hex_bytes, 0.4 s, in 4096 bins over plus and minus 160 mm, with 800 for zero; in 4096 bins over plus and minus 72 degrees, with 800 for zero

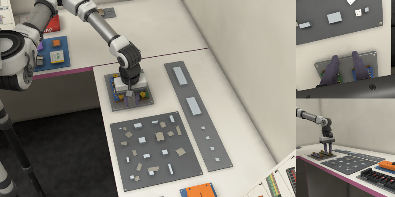R -66 963 890, 0 100 0, -97 0 -24, 28. Base. Camera 1018, 0 73 69, 100 0 0

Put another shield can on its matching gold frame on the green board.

C769E2811800800800BED800800800
